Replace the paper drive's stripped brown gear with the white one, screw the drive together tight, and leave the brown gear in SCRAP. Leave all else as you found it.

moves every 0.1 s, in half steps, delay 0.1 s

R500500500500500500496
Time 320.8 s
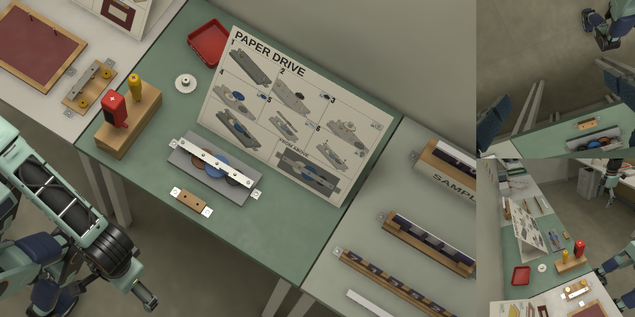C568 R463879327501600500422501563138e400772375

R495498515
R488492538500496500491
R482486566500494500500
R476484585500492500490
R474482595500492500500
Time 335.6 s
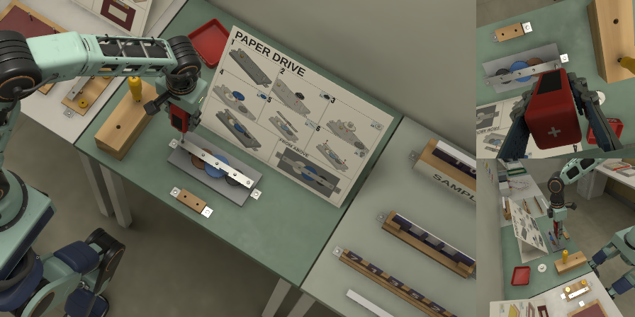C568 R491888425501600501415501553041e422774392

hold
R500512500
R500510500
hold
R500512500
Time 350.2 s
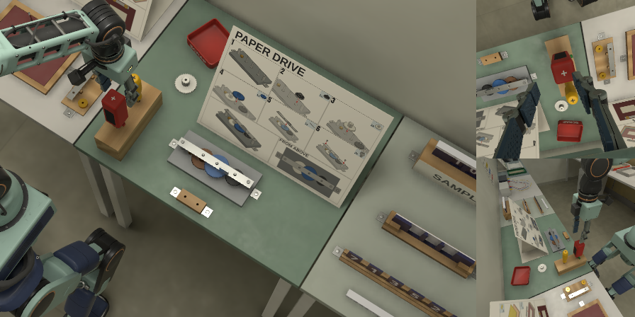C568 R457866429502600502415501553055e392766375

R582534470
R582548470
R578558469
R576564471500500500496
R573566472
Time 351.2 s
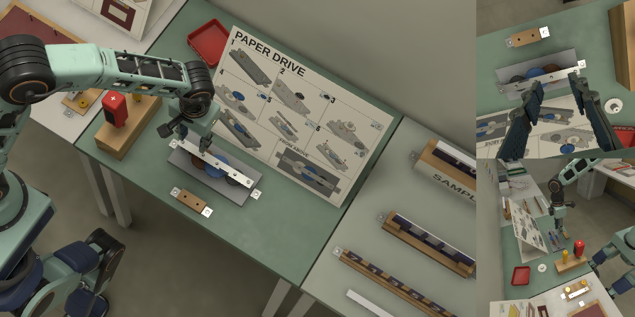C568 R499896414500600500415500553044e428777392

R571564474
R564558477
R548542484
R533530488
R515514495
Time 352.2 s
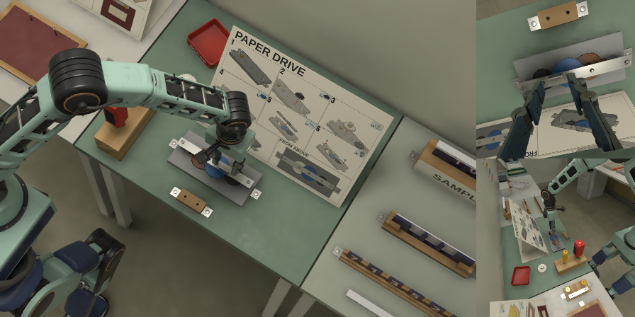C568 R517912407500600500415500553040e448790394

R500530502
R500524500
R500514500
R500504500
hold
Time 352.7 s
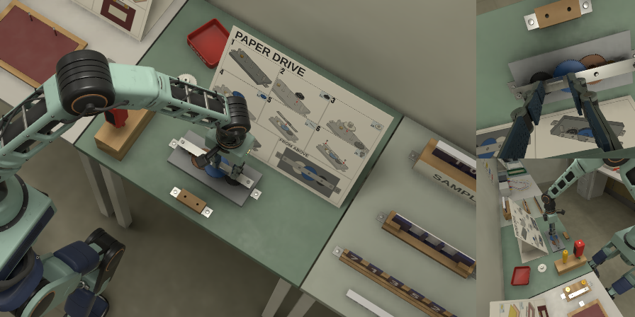C568 R517918407500600499415500553040e450793395

R500500500500500500475
R500500500
hold
hold
hold
hold
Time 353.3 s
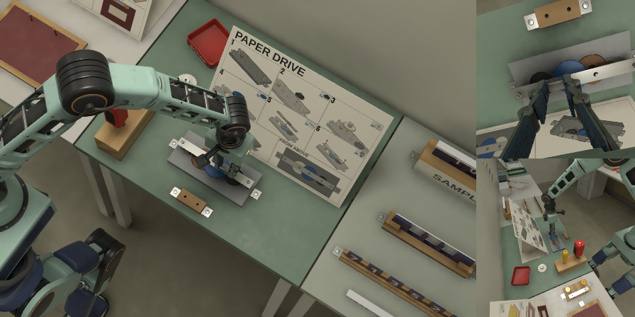C568 R517918407500600499415500553026e450793395

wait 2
R500492500
R500486500
R500482500
R501482496
R503484478
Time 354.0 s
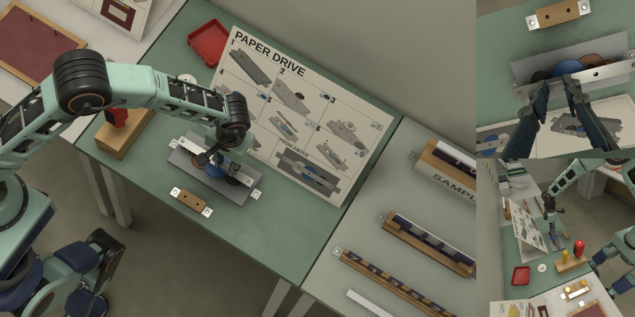C568 R517915407500600499415500553025e449792395

R502492460
R502502449
R503510446
R503520447
R504530454502502500500
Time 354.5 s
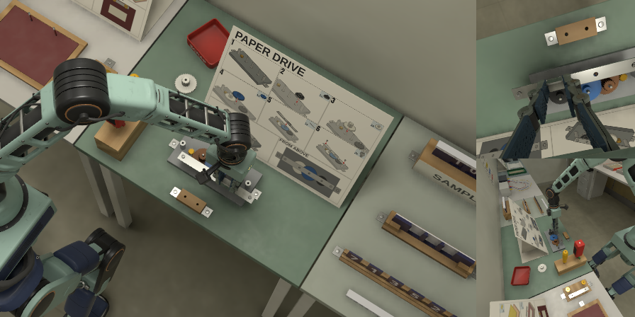C568 R518915395500600500415500553025e449791390

R503538458
R501540464500500500500
R501534476
R500530490
R501524496
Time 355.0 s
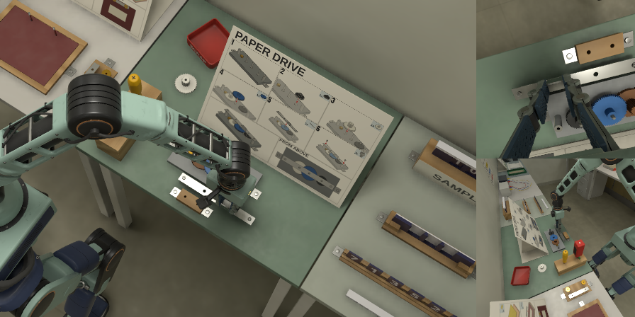C568 R518925386500600500415500553025e455795385

R498520498
hold
hold
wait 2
R500500500500500500514
hold
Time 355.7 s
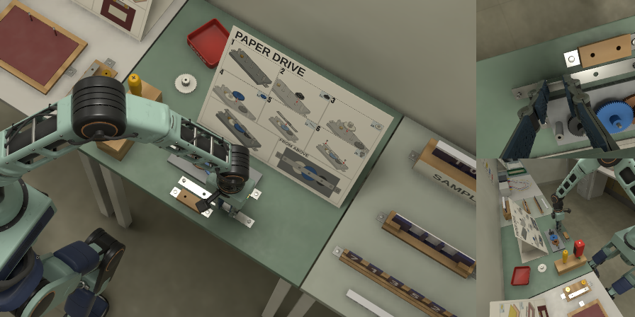C568 R518929386500600500415500553025e457797385

hold
hold
hold
hold
R502482500
R501462504
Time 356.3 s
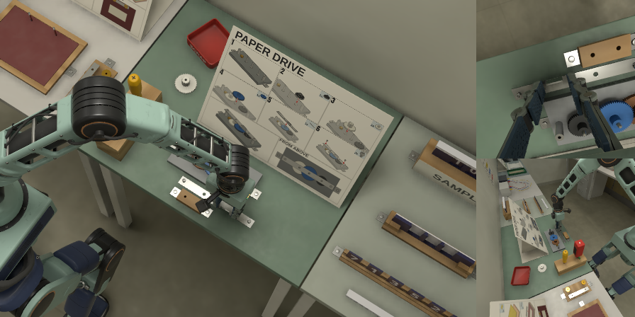C568 R518928386500600500415500553040e456796385

R497448516500500500497
R491448533500500500494
R488460559
R481474580500500502496
R480492584
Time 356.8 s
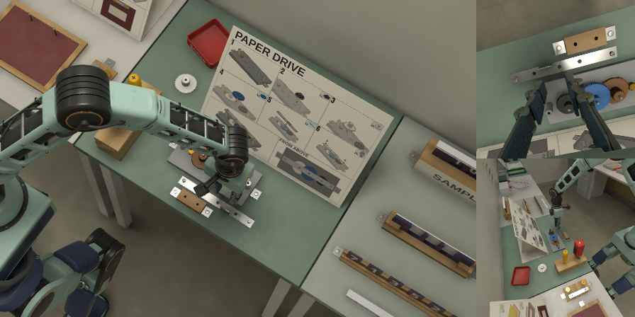C568 R517917393501600500415500553034e450791388

R481500580
R485504560
R492506539
R498504518
R499502506
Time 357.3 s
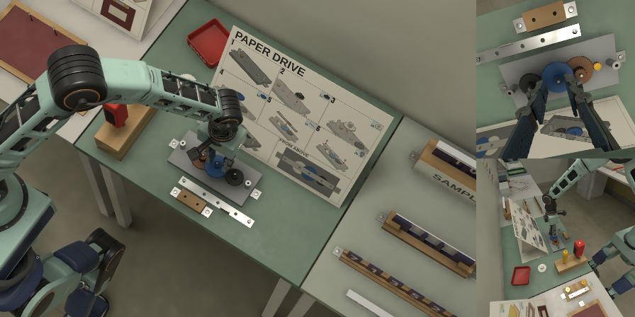C568 R512916411500600500415500553030e447791396

hold
hold
R500512500
R500524498
R500526498
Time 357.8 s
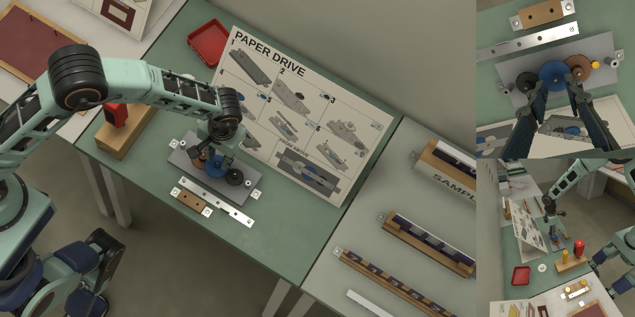C568 R512917412500600500415500553030e448791397

R500522500500500498500
hold
hold
R500500500
R500500500500500500470
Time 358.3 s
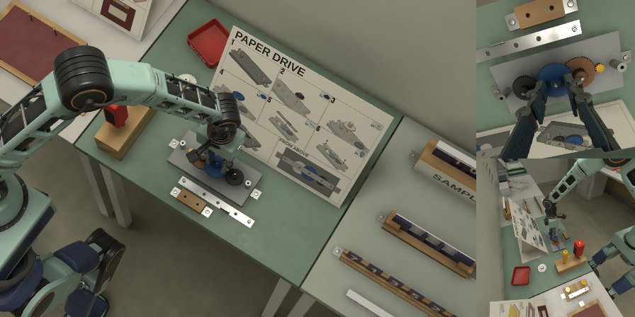C568 R512922412500600500415500553030e449793397

hold
hold
hold
hold
hold
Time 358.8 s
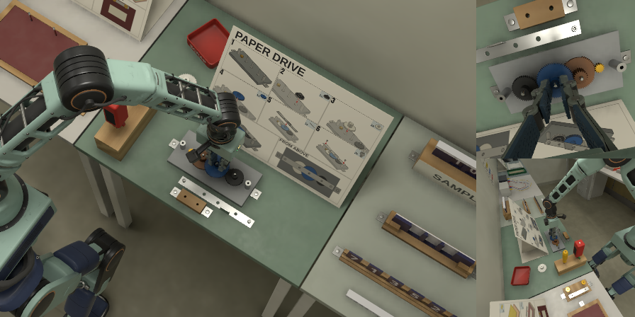C568 R512922412500600500415500553015e449793397

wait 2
R500480500
R500460500
R500448500
R494446501
R472448498
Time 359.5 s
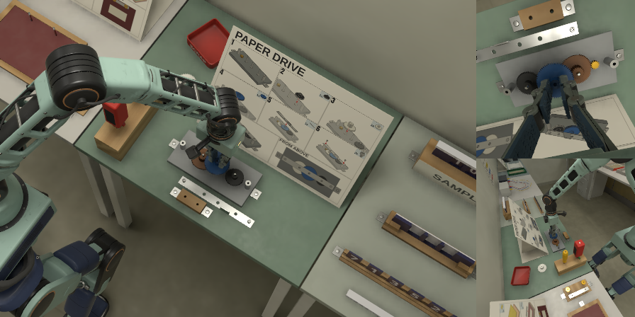C568 R512913412501600500415500553015e444788396

R446458495
R424484494
R409516493
R403534494
R405542495
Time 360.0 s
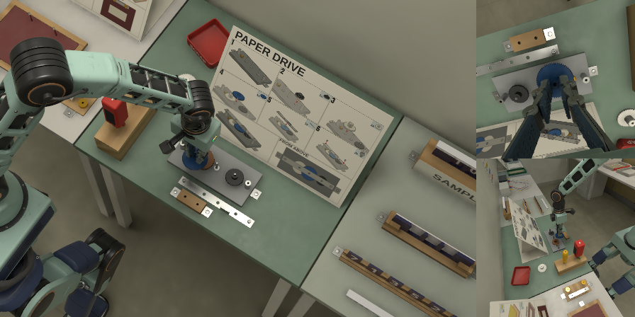C568 R496908411501600500415501553015e433780393

R411548494500498502500
R424550494
R452544496
R478538497
R494530499
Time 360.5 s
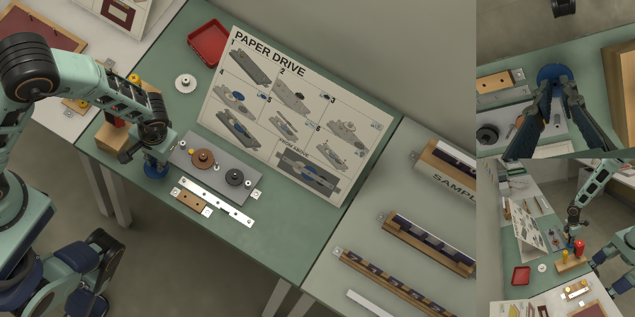C568 R475921409501600500415500552015e429778394

R498522500
R500512500
hold
hold
hold
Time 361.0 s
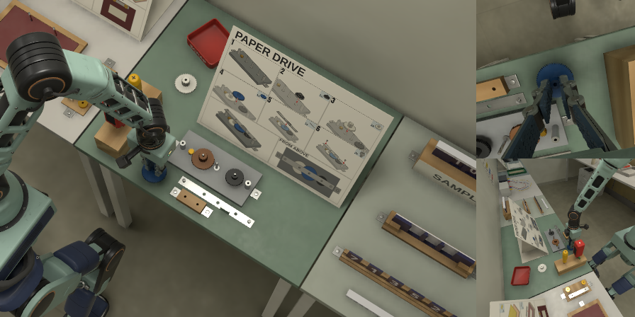C568 R474926409500600500415500552015e433780395

R500500500500500500514
hold
hold
hold
hold
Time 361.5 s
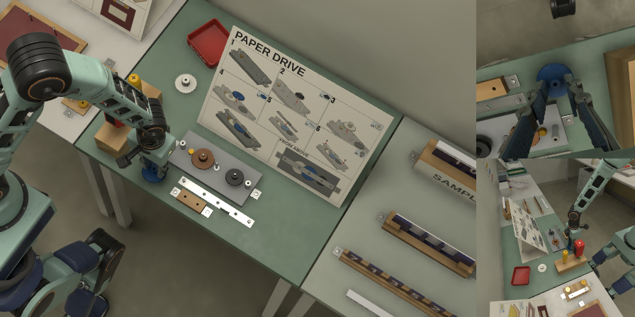C568 R474926409500600500415500552029e433780395

hold
R500478500
R504456501
R521446506
R544450513
R570470519
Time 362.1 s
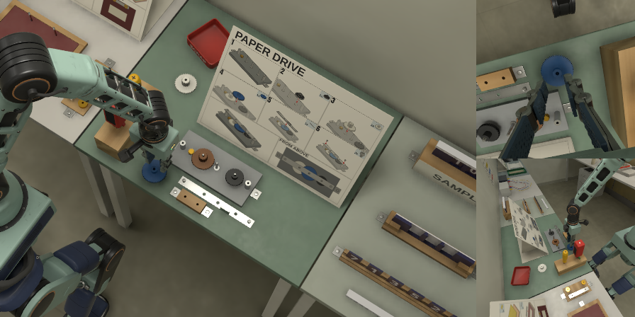C568 R477917410500600500415500552029e428777393

R589492523498502500503
R595508524
R587514524500500500500
R566518518
R541520511
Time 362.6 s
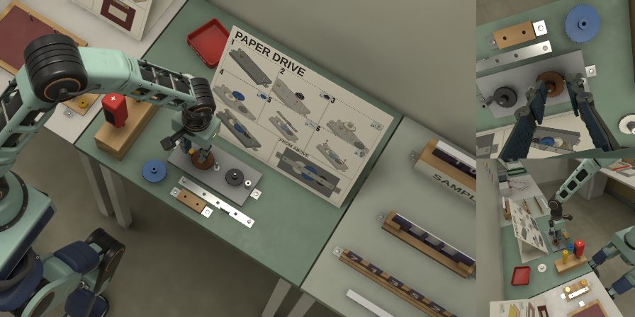C568 R500916416499600499415500553032e439785397

R518510504
hold
R500500500
hold
R500502502
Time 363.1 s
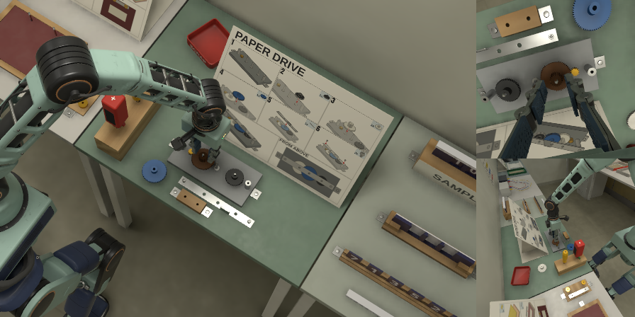C568 R504918417500600500415500553032e443788399

R500512502
R500526502
R500528500
R500524500
R498512500
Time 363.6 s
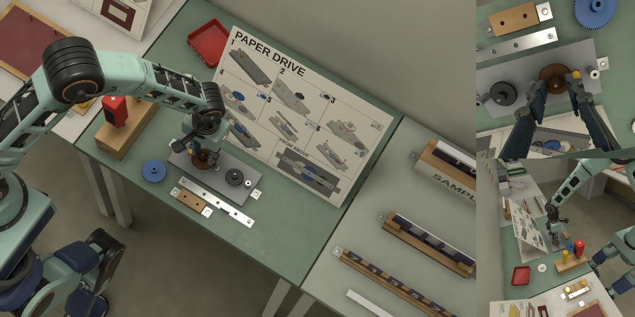C568 R504923417500600500415500553032e445790400

R500504500
hold
R500500500500500500468
hold
hold
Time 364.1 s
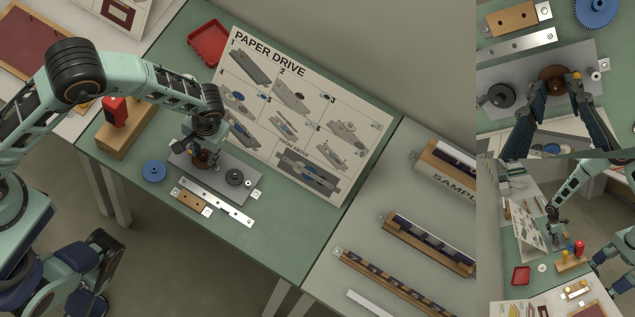C568 R504924417500600500415500553028e446791400

hold
hold
hold
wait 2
R500480500
R500462500
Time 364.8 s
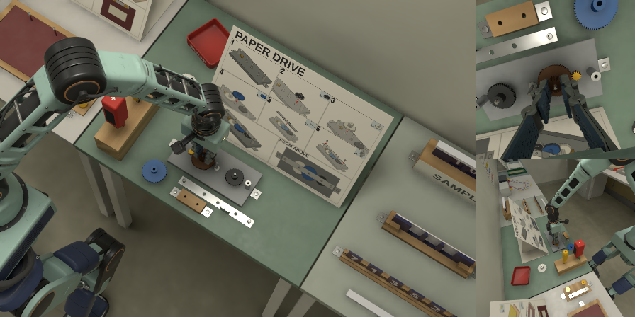C568 R504924417500600500415500553018e446791400

R500454500
R499456506
R489466522
R477478544
R462490566
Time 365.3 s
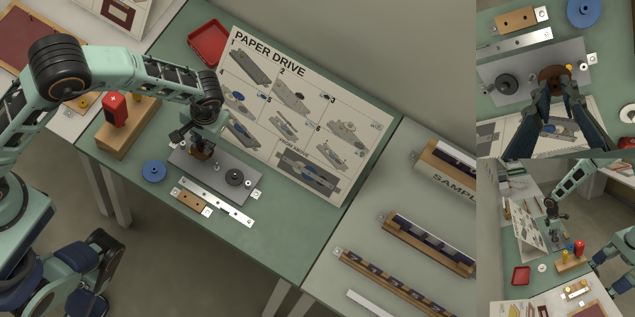C568 R502913421500600500415500553018e440786399

R455498580
R453500590
R456500595
R465502597502500498500
R480506598
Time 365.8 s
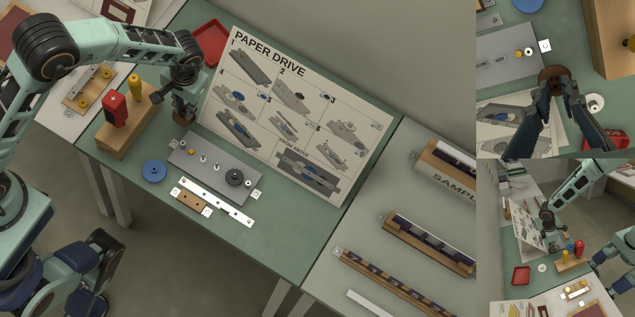C568 R490912444500600500415501553018e434785408

R496508599
R512508601
R528510600
R540512594
R546512591
